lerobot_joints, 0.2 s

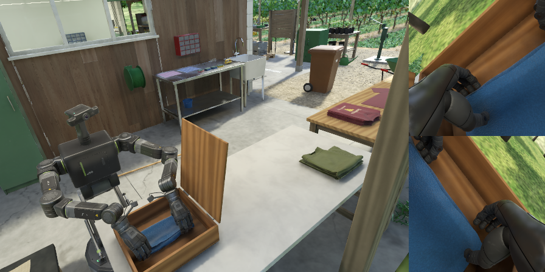R joints 99 7 -92 50 74 -53 28, 716 8 48, 2 0 -100, 93 37 2, 48, tips 15 14 124, 21 77 125, 4 77 125, -13 77 122, -27 79 109. L joints 89 32 -74 68 58 -64 34, 712 207 47, 2 0 -100, -100 7 -2, 46, tips 15 -16 124, 21 -78 125, 4 -77 125, -13 -77 122, -28 -79 109. Torso joints 184. Base. Camera 1502 -128 982, -73 49 -47, 59 80 -9
{"right_j1.pos": 98.6, "right_j2.pos": 6.5, "right_j3.pos": -91.7, "right_j4.pos": 50.1, "right_j5.pos": 73.6, "right_j6.pos": -53.3, "right_j7.pos": 27.9, "right_grip.pos": 50, "right_thumb_x.pos": 14.6, "right_thumb_y.pos": 13.9, "right_thumb_z.pos": 123.8, "right_index_x.pos": 20.6, "right_index_y.pos": 77.4, "right_index_z.pos": 125.1, "right_middle_x.pos": 4.1, "right_middle_y.pos": 76.7, "right_middle_z.pos": 124.9, "right_ring_x.pos": -12.7, "right_ring_y.pos": 77.0, "right_ring_z.pos": 121.6, "right_little_x.pos": -27.3, "right_little_y.pos": 78.9, "right_little_z.pos": 109.2, "left_j1.pos": 89.2, "left_j2.pos": 31.8, "left_j3.pos": -73.7, "left_j4.pos": 67.6, "left_j5.pos": 57.8, "left_j6.pos": -63.8, "left_j7.pos": 33.6, "left_grip.pos": 48, "left_thumb_x.pos": 14.8, "left_thumb_y.pos": -16.1, "left_thumb_z.pos": 123.9, "left_index_x.pos": 21.0, "left_index_y.pos": -77.7, "left_index_z.pos": 125.1, "left_middle_x.pos": 4.2, "left_middle_y.pos": -77.2, "left_middle_z.pos": 125.0, "left_ring_x.pos": -12.9, "left_ring_y.pos": -77.1, "left_ring_z.pos": 122.0, "left_little_x.pos": -28.1, "left_little_y.pos": -79.0, "left_little_z.pos": 109.2, "t1.pos": 184.4, "forward.pos": 0.0, "left.pos": 0.0, "turn_left.pos": 0.0}

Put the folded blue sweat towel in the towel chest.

{"right_j1.pos": 98.3, "right_j2.pos": 6.9, "right_j3.pos": -91.7, "right_j4.pos": 50.4, "right_j5.pos": 72.6, "right_j6.pos": -51.7, "right_j7.pos": 28.6, "right_grip.pos": 48, "right_thumb_x.pos": 14.8, "right_thumb_y.pos": 16.1, "right_thumb_z.pos": 124.2, "right_index_x.pos": 20.8, "right_index_y.pos": 76.4, "right_index_z.pos": 125.0, "right_middle_x.pos": 4.3, "right_middle_y.pos": 77.0, "right_middle_z.pos": 124.8, "right_ring_x.pos": -12.7, "right_ring_y.pos": 77.1, "right_ring_z.pos": 121.5, "right_little_x.pos": -27.2, "right_little_y.pos": 79.4, "right_little_z.pos": 109.0, "left_j1.pos": 88.8, "left_j2.pos": 31.9, "left_j3.pos": -73.6, "left_j4.pos": 67.9, "left_j5.pos": 56.6, "left_j6.pos": -62.4, "left_j7.pos": 34.2, "left_grip.pos": 47, "left_thumb_x.pos": 14.8, "left_thumb_y.pos": -16.6, "left_thumb_z.pos": 123.9, "left_index_x.pos": 20.9, "left_index_y.pos": -76.4, "left_index_z.pos": 125.8, "left_middle_x.pos": 4.1, "left_middle_y.pos": -76.8, "left_middle_z.pos": 125.1, "left_ring_x.pos": -12.6, "left_ring_y.pos": -76.6, "left_ring_z.pos": 121.4, "left_little_x.pos": -28.0, "left_little_y.pos": -79.5, "left_little_z.pos": 109.0, "t1.pos": 184.5, "forward.pos": 0.0, "left.pos": 0.1, "turn_left.pos": 0.0}
